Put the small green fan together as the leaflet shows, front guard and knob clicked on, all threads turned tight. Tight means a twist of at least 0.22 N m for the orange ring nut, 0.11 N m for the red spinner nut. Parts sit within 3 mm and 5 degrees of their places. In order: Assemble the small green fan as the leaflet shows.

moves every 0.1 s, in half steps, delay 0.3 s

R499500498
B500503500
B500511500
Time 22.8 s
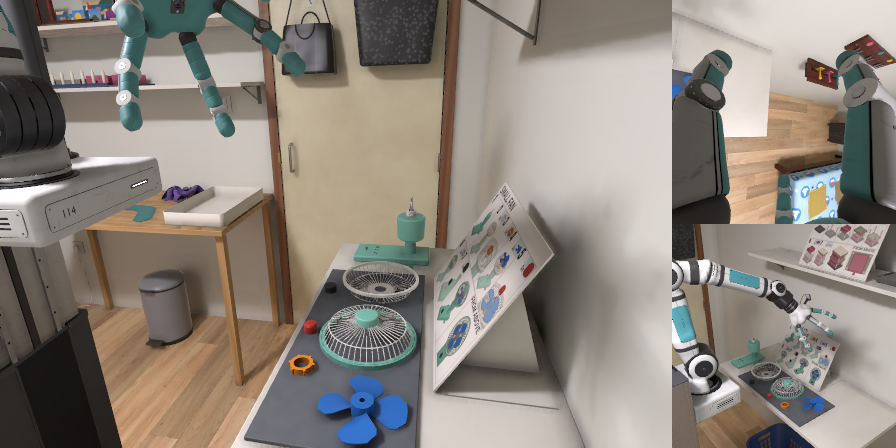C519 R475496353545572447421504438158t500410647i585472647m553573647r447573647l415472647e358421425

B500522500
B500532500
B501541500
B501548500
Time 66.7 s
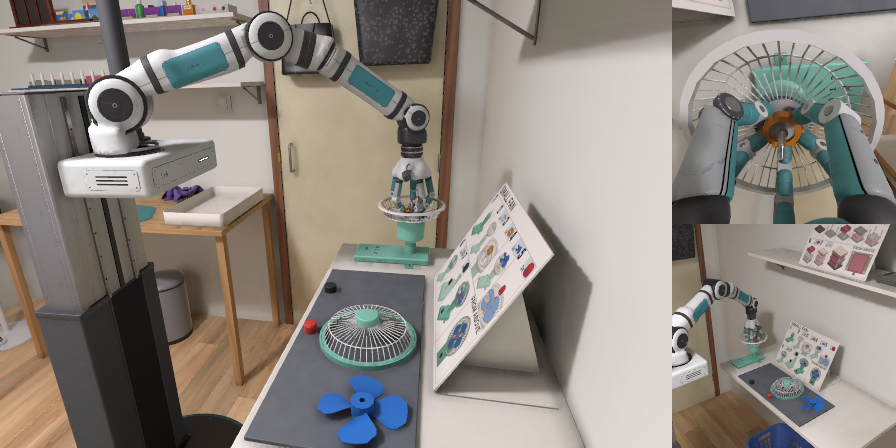C519 R551588529501600500475500597037t500468646i525493645m514519646r487520646l474492646e464476505

R492496494500602500500
R492496494501602502500i482502491m486482487r512478486
R490496494501602502500
R490496494501602502500
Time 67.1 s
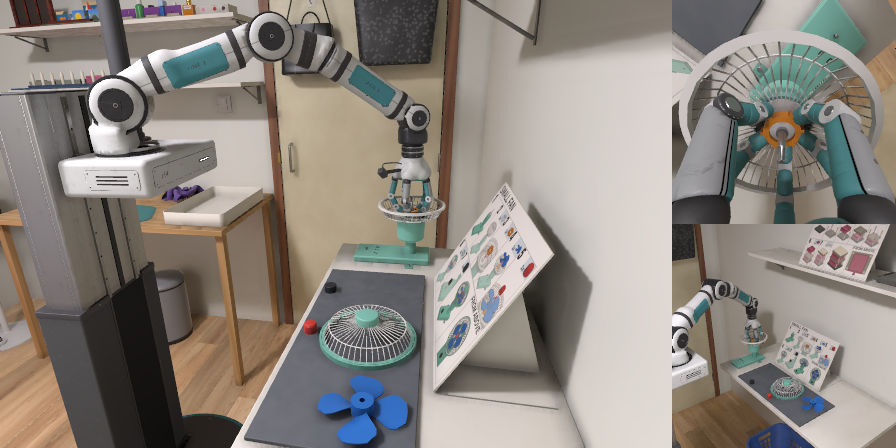C519 R552588529501600500550499587037t500468646i525494645m514519646r487520646l474493646e464476505

R488496495501602502500
R489496497501602502500
R489496497501602502500t500517493i481500492m484482487
R489496497501602502500
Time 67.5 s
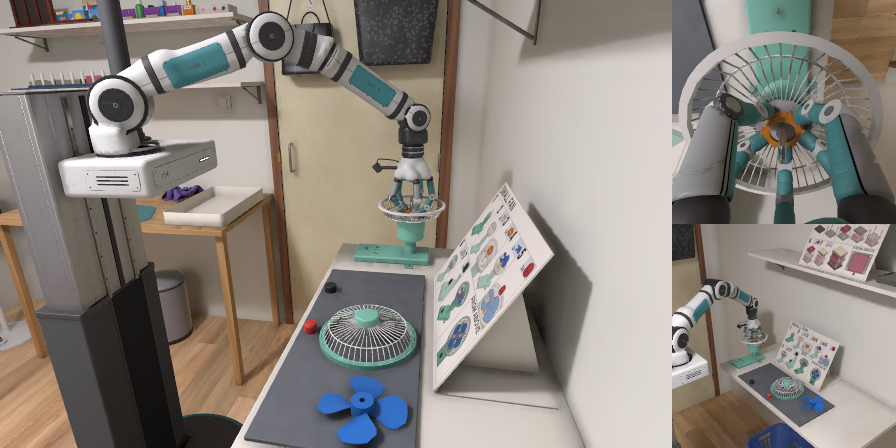C519 R552588529501600500596499527037t500468646i525494645m514519646r487520646l475493646e464476505

R489496499501602502500
R489496499501602502500
R490496501501602502500i481500490r512477485
R490496501500602500500
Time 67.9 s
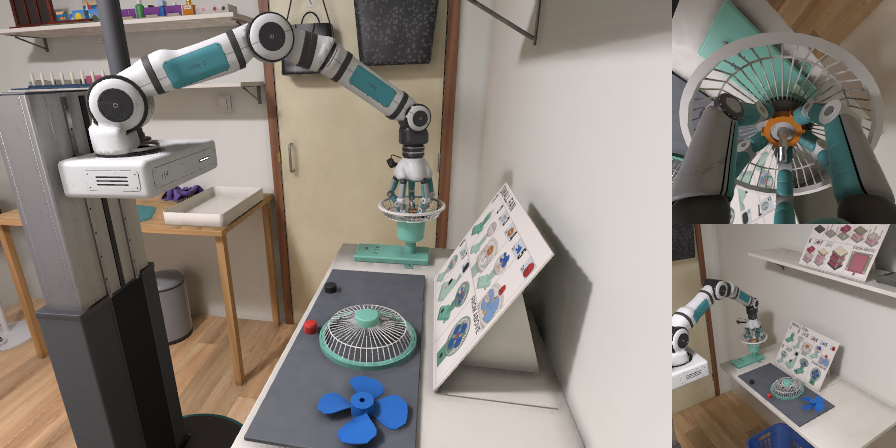C519 R552588528500600500588499452037t500469646i526494645m514520646r487520646l475494646e464477504

R490494503500602500500
R492494502500602500500t500518492m482483487
R492494502501602502500
R492494502502602499500t500516493i483502492m485484488r511480487l521505489
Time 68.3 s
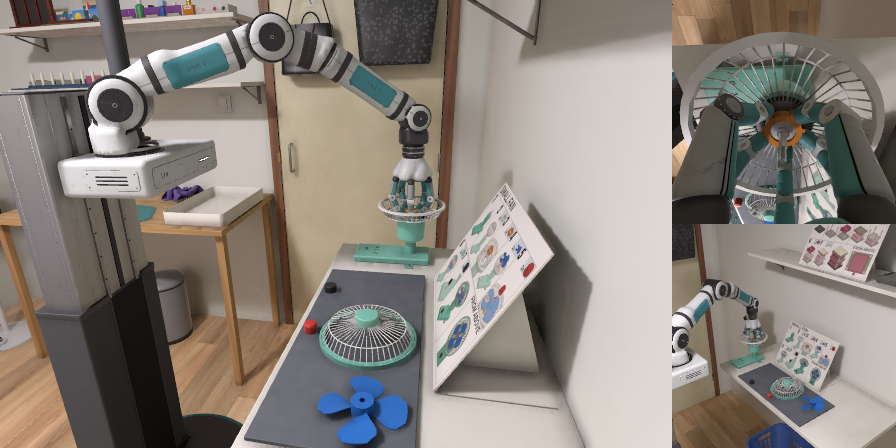C519 R552588528500600500529500404037t500468646i526493645m515519646r487520646l475493646e464477504

R494494502502602499500t500507497i492500497m492493495r505490495l510502496
R494494502500600500500t500500499i499500500m500500501r500500501l500501500
R497494503500580500500t500499500i501500500m500501500r499501500l499500500
R497494503500540500500m500501500
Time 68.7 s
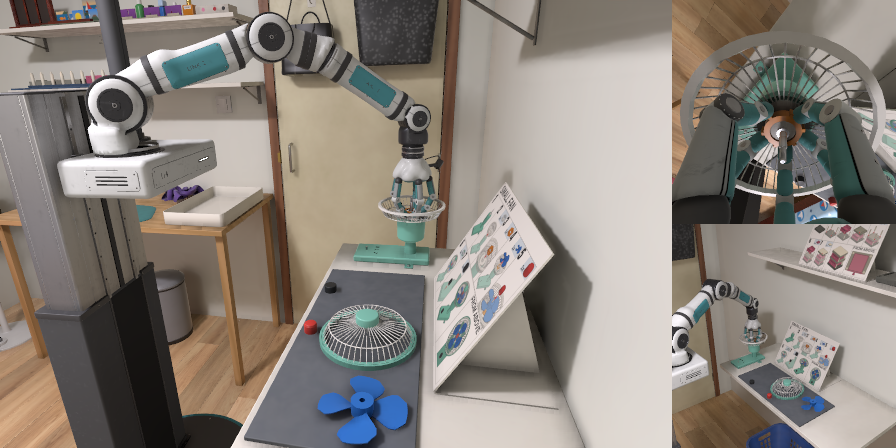C519 R551588528500600500453500412037t500468647i526493645m515519646r487520646l475493646e464476504

Ri500500499m499501499r499500499l500499499
R498496499t500499500i500500499m500501499r499501500l498499500
R498496499500478500500t500495500i504498499m503505499r496505500l493497500
R498496499500438500500t500494499i506497500m505509499r493508500l490495500
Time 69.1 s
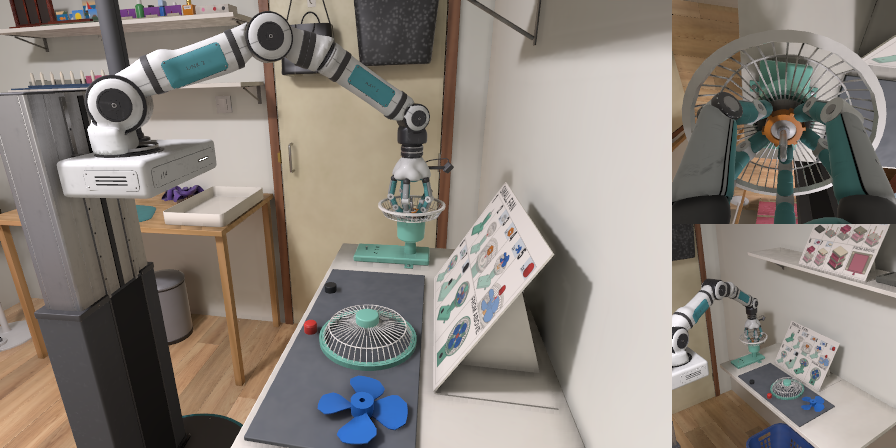C519 R551588528500600500413500450041t500466647i529492646m517520647r487521647l474493646e464476505

R498496499502408499500t500496499i506496500m505508500l493496500
R498496499502400499500t500501500i504496501m503505501
R497496497500398500500i501498501m501502501
R497498497500398500500t500503501i500500501
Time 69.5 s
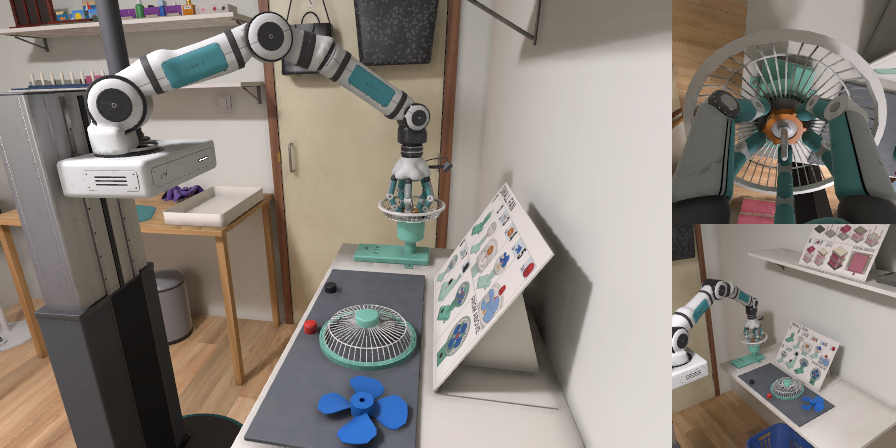C519 R551588528500600500426500433050t500462647i533492646m519525646r483525646l469491646e464477505

R498498499500398500500r499500500
R498498499500398500500t500501500i499501500
R498496499500398500500
R498496499500398500500
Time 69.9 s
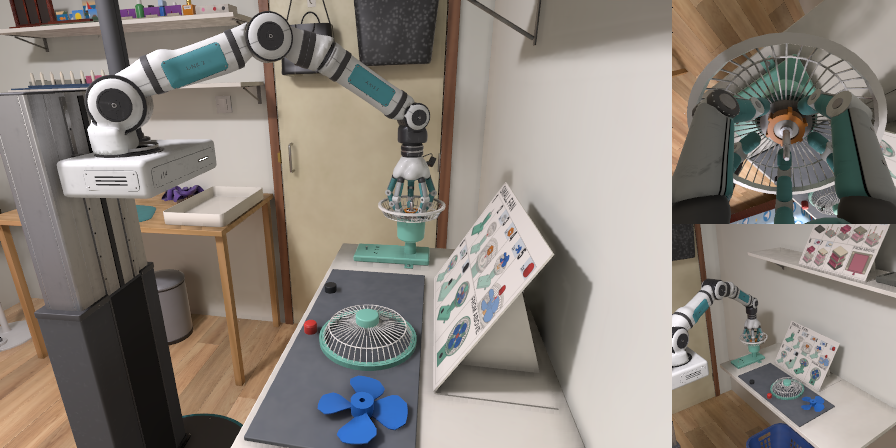C519 R551587528500600500494500400058t500463647i536488647m522530647r480529646l465489646e464476505

R498496499500398500500
R497498497500398500500
R497498497500400500500
R498498499500400500500
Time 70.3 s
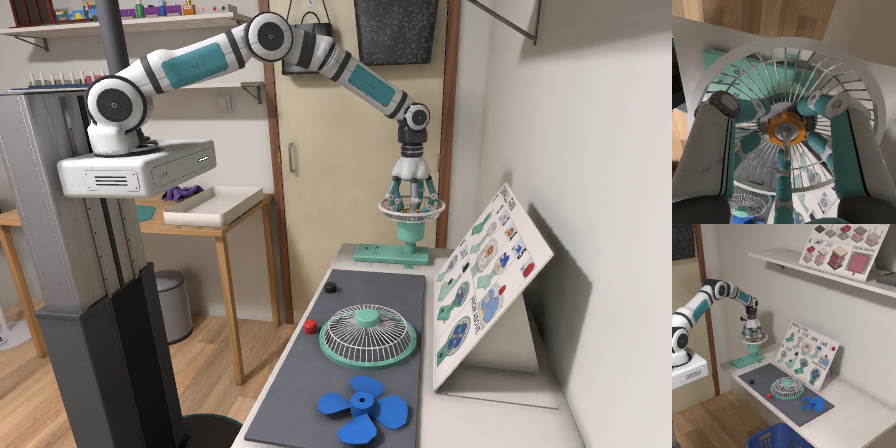C519 R551587529500600500566500425057t500464647i535489647m522530647r479529646l465488646e464477505

R498498499500398500500
R498498499500398500500
R497496497500398500500
R497496497500398500500
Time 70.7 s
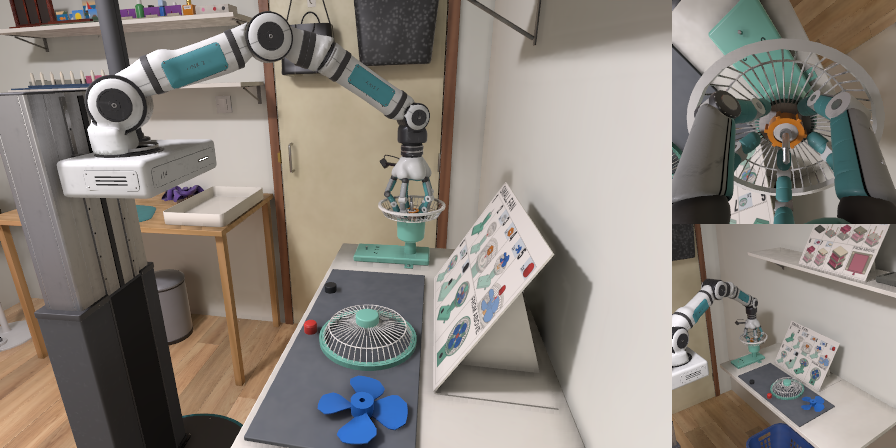C519 R551587528500600499600500492057t500464647i535489647m522530647r479529646l465488646e464476505

R498498499500398500500
R498498499500398500500
R498498499500398500500
R497498497500400500500
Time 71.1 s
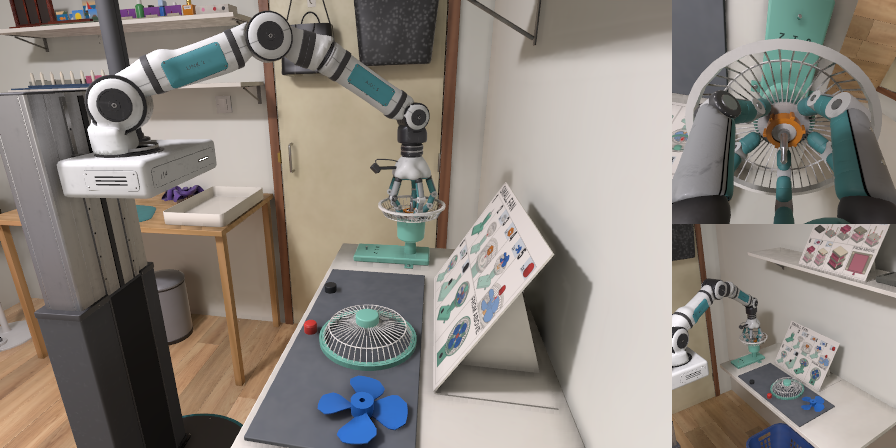C519 R551587528500600499577500564057t500464647i535489647m522530647r479529646l465488646e464476505

R495498497500400500500
R496496499500398500500
R498496499500398500500
R498498499500398500500
